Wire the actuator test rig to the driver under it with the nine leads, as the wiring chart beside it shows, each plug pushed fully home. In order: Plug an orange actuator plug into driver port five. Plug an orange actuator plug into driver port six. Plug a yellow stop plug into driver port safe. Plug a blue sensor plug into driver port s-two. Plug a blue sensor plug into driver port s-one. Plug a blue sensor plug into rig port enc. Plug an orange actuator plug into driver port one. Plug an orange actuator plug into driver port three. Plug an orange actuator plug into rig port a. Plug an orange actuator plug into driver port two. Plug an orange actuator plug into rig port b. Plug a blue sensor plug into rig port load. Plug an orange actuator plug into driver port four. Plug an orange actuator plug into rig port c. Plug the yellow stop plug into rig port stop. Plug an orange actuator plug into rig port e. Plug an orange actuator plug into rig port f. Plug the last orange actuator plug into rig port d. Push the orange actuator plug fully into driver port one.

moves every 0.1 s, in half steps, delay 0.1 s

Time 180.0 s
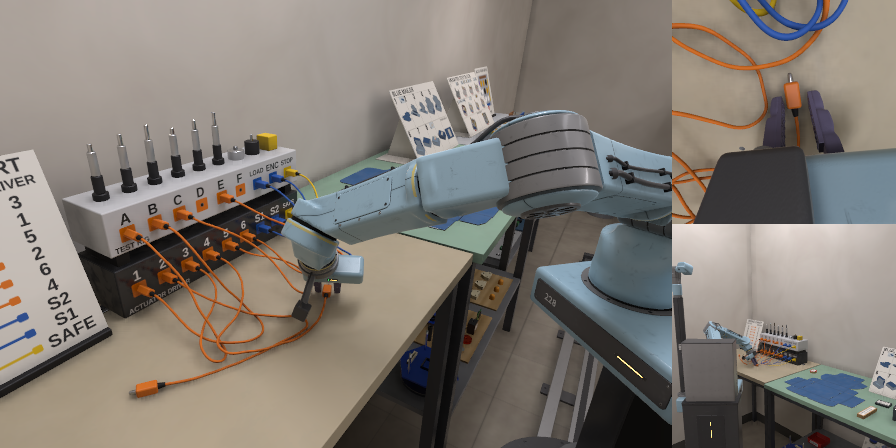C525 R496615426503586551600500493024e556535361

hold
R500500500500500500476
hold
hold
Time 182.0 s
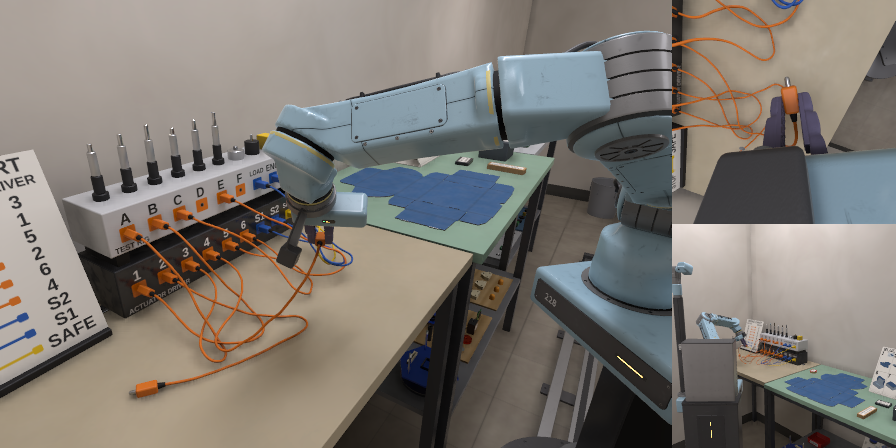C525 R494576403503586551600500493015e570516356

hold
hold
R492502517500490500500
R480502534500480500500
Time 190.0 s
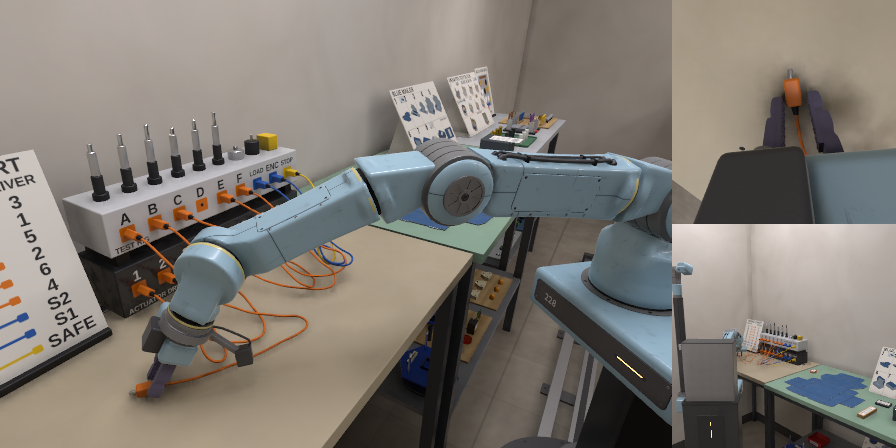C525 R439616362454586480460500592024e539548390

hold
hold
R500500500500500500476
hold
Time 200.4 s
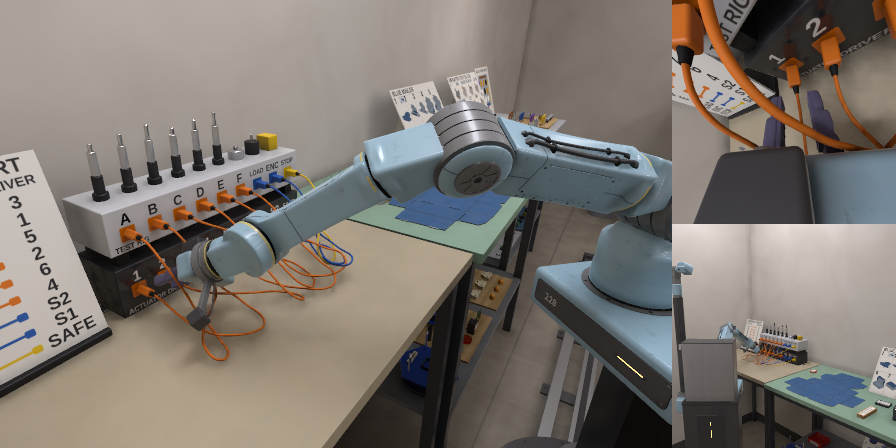C525 R427599407413546520545556570024e542538386

R465518508
R470516505
R474516504
R485508503
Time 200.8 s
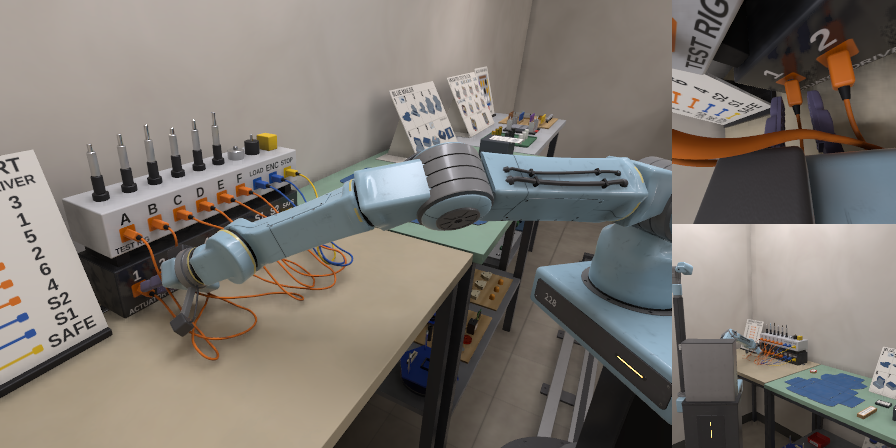C525 R419604409413546520545555570024e539551388

hold
R500500500
R500502500500500500476
hold
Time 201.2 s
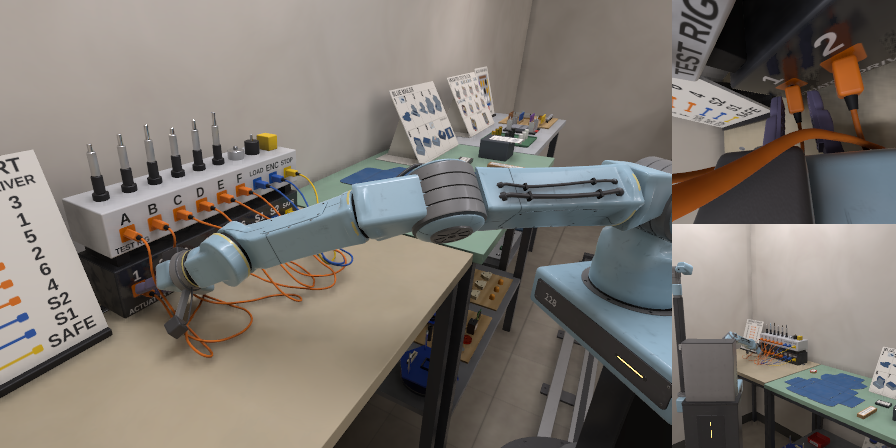C525 R418605409413546520545555570024e539555389

hold
hold
hold
hold
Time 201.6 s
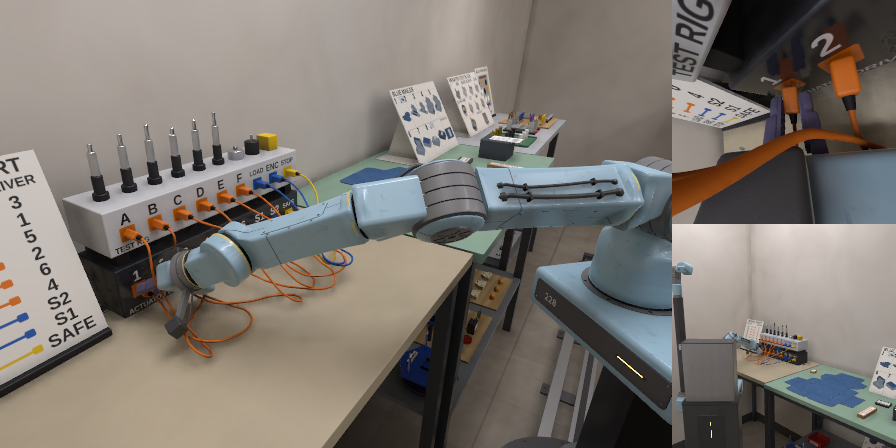C525 R418605409414546520546555570015e539556389

hold
R498500500
R498502501
R495502503
R493502504
R490502506
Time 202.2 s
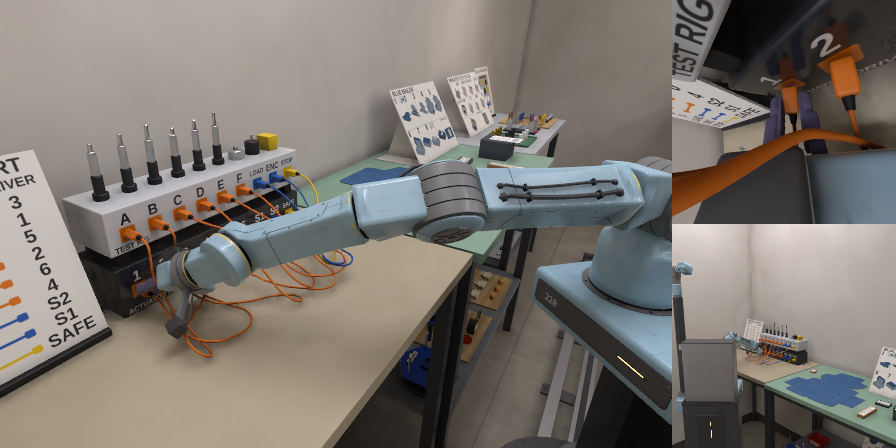C525 R418605409414546520546555570015e539556389

R490502508
R490502506
R493502504
R496502501
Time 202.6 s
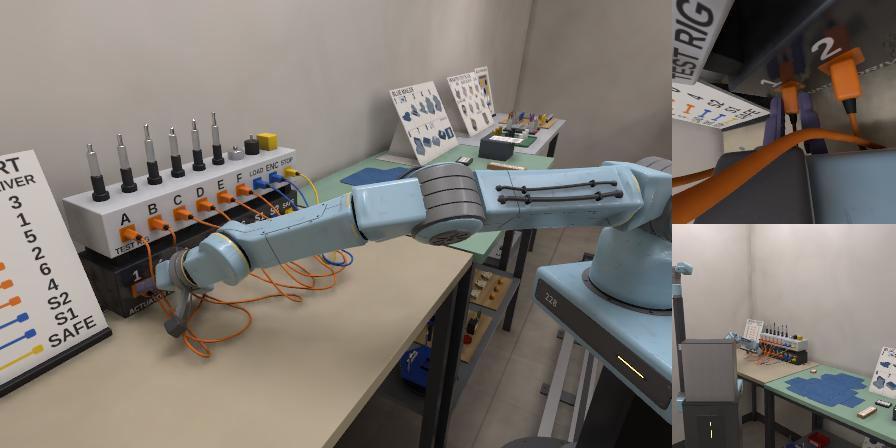C525 R417605410414546520546555570015e538557390

R500502500
R500502498
R500502500500500502500
hold
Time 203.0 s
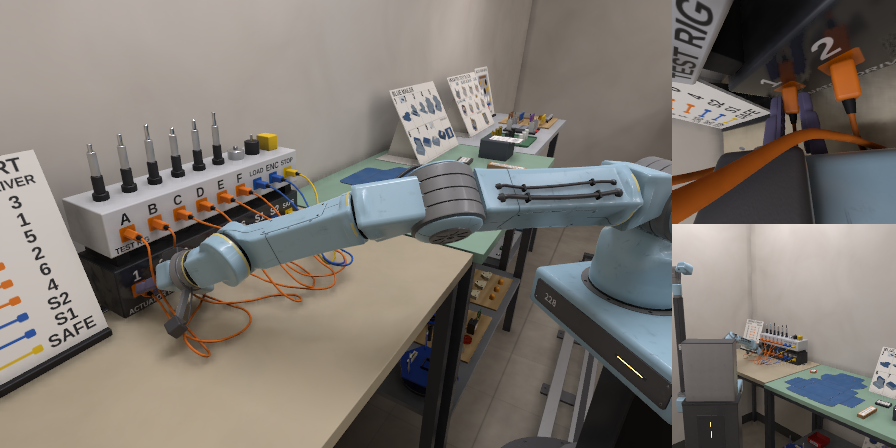C525 R417605410413546520545555570015e538556389

hold
R500500498500500500510
R500500498500500500509
hold
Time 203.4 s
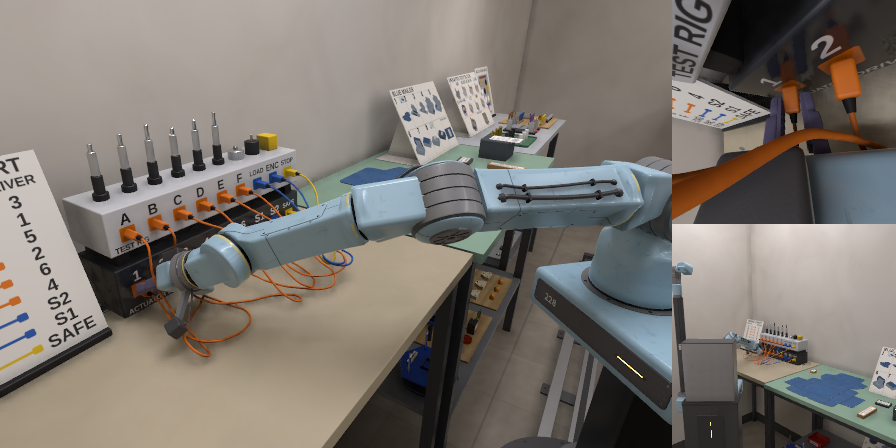C525 R417605409413545520545556570021e539556389

hold
R502500500
R513490497
R527480490
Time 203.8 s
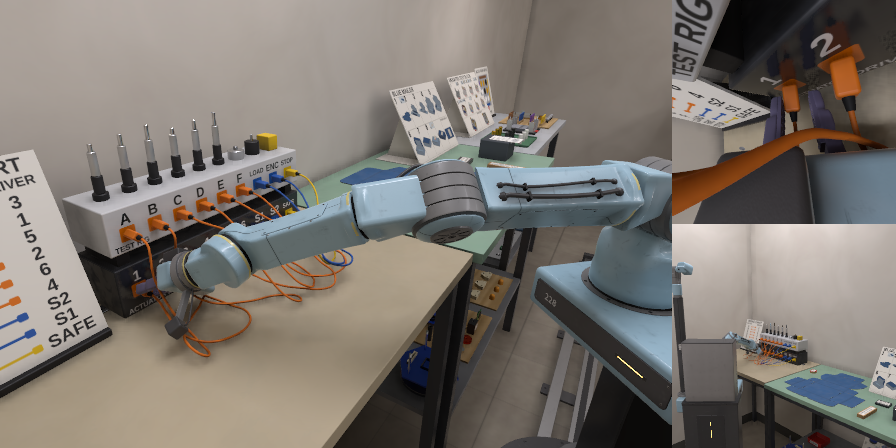C525 R418605409413545520545556570025e539556389

R549468485
R566464482
R578456481
R585456481500500498500
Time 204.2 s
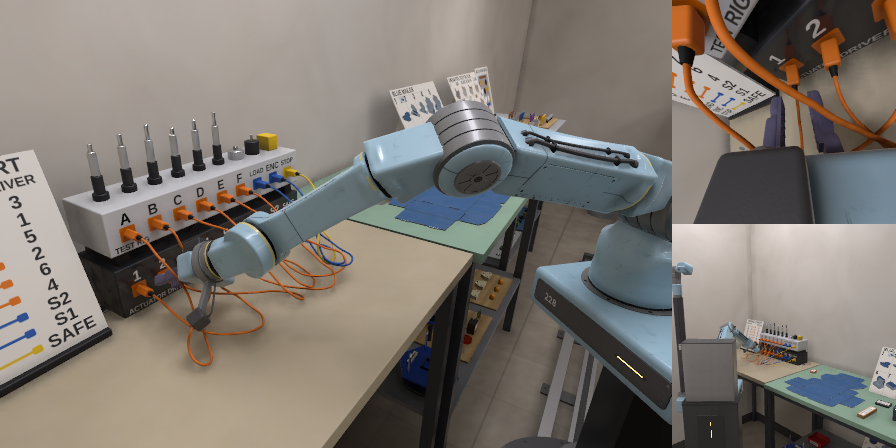C525 R428599407413545520545556570024e543537386

R587452481501500496500
R582450484502498492500
R578444491506498483500
R572440498510496474500
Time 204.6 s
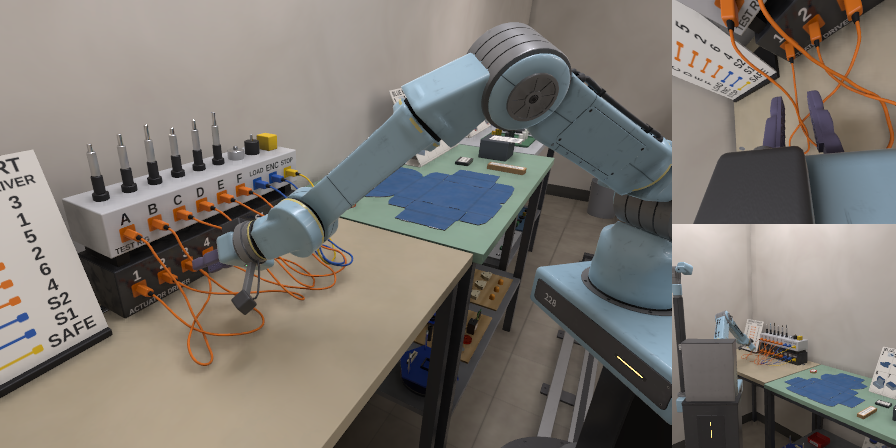C525 R448587402415549519546553571024e553514384

R559444503511496470500
R547448509510494467500
R541448508512494466500
R539450509512496468500
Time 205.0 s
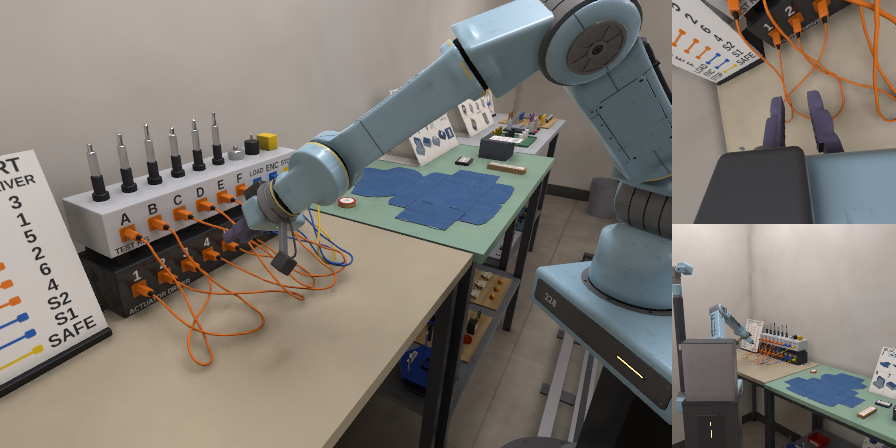C525 R461575403427565520553536577024e566500379

R539450507512494468500
R540450511512494466500
R539450511512496466500
R537450509512496468500
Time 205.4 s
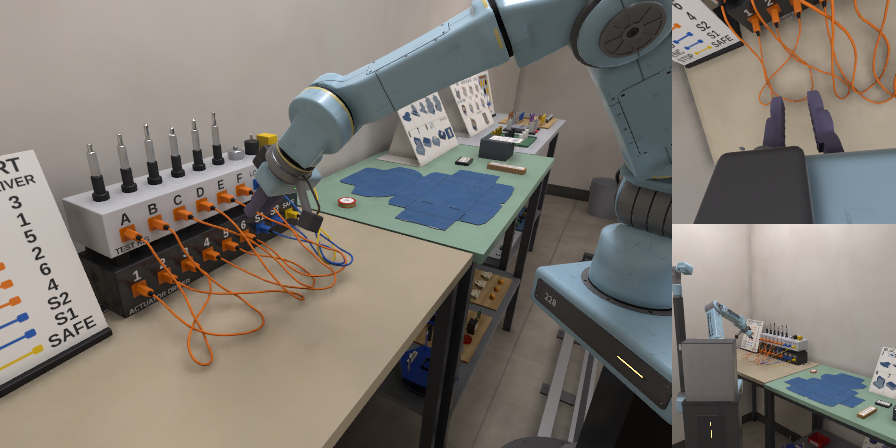C525 R470565405444579524556515582024e573495375

R531458509510496474500
R523468507506496481500
R511484505505498489500
R503494503
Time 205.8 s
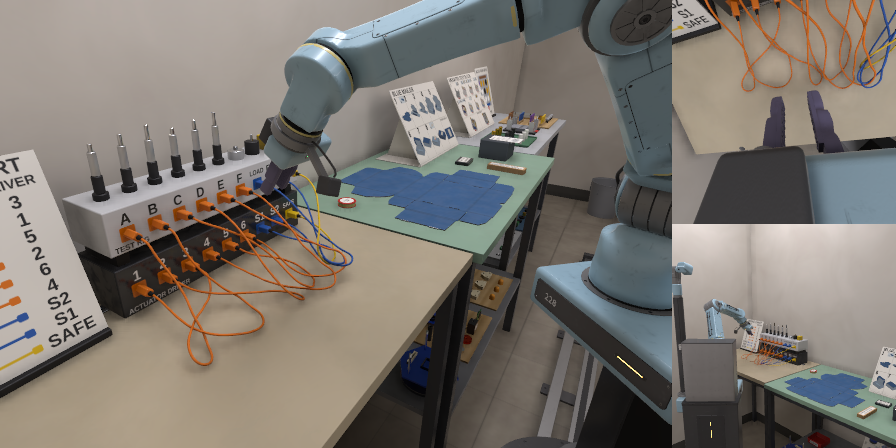C525 R476557406457586528554500584024e576492376

R500500500
hold
hold
hold
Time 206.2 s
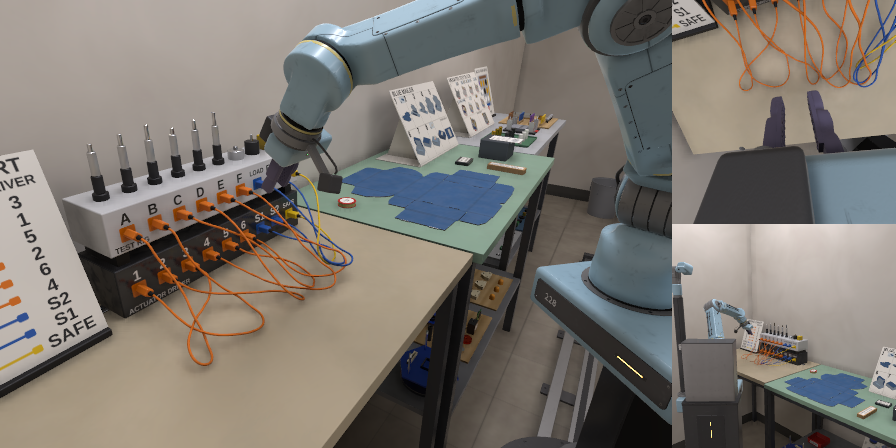C525 R477557406458586528555499584024e576492376

hold
hold
hold
hold
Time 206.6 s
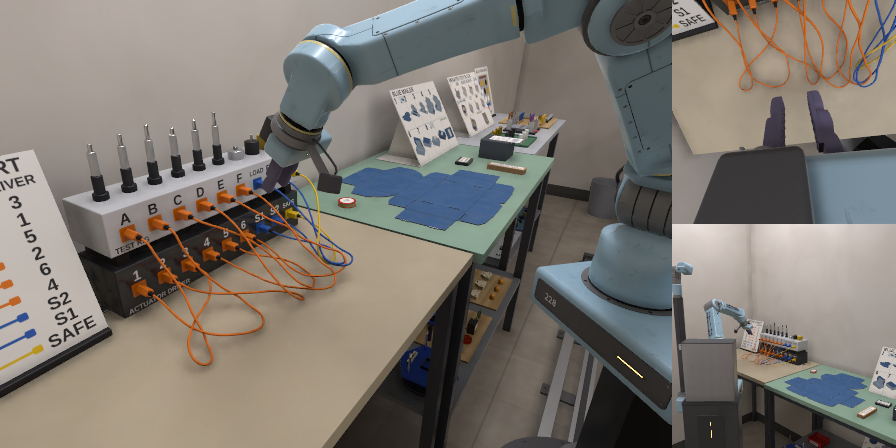C525 R477557406458586528555499584024e576492376

done
